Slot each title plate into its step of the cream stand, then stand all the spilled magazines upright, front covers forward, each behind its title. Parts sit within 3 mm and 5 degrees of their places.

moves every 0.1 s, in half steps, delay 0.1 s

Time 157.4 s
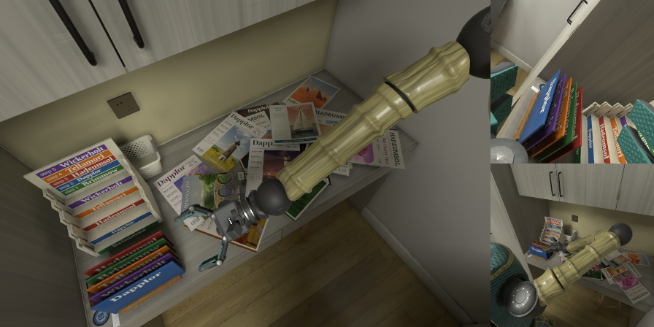C556 R454657297410525464456461581112e598572348

R501488527486512489500e564570507
R507488530487512490500e562566503
R513490530487512490500e555560499
R516490530487510490500e557554497
R518490530487508490500
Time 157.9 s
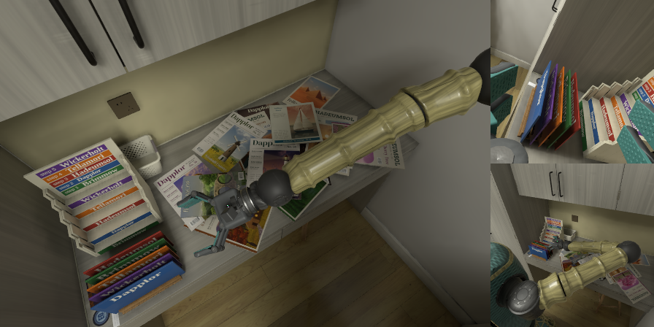C556 R455654305409530471463477590112e614590350

R520492528489508492500e548546494
R521494527489508492500e548550492
R524494527490506493500e545544492
R525492525492504494500e540532489
R523498520493504493500
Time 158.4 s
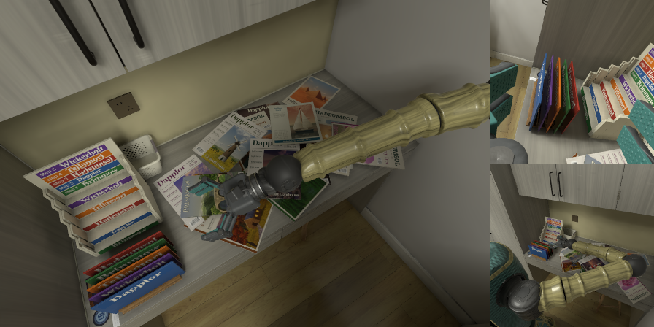C556 R461651313410535473468490594112e627601348

R520494520493504493500e530524490
R518496516494504494500e530532490
R517496514496504496500e520522492
R514496511496502496500
R510498507497502497500
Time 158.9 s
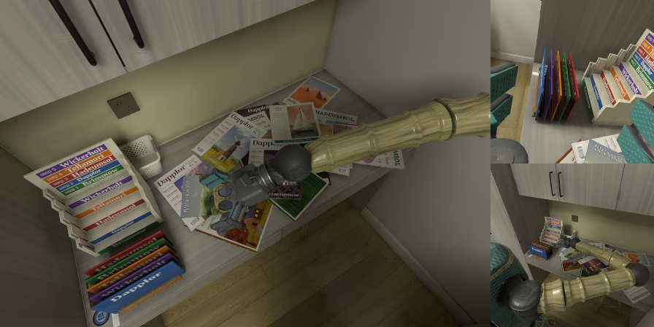C556 R466651318411538475472498596112e635608345

R506500503
R501500501499500499500
R501500501
R500500500
hold
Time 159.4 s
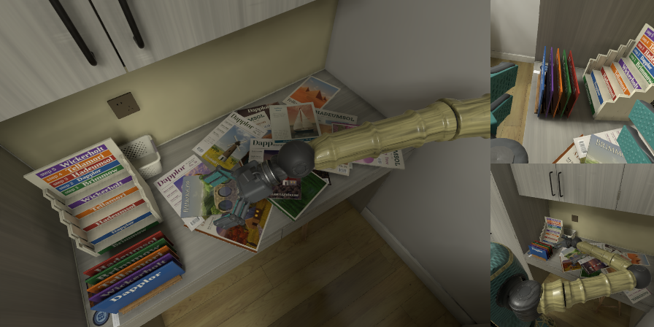C556 R468650320412539474472500596112e637609344

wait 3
R499500499
hold
hold
R482514499501496496460
R462532499506492489460
R441554500507488482460
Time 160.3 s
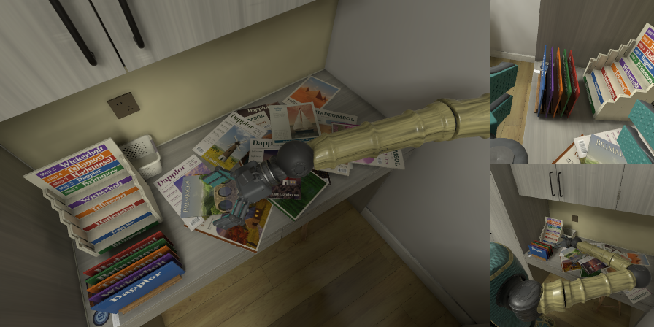C556 R467651319413541474471500596112e635609345

R426566500510486476460
R417574499511484475460
R415576500513482473460
R417574496511484475464
R422568493510488479500
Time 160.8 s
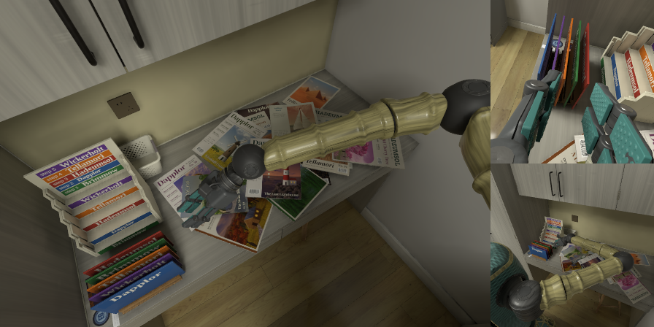C556 R447670319428560466457499590023e605610351

R432556486507492484500
R442544482506496492500
R455534480503498497500
R469524483501500499500
R484510490
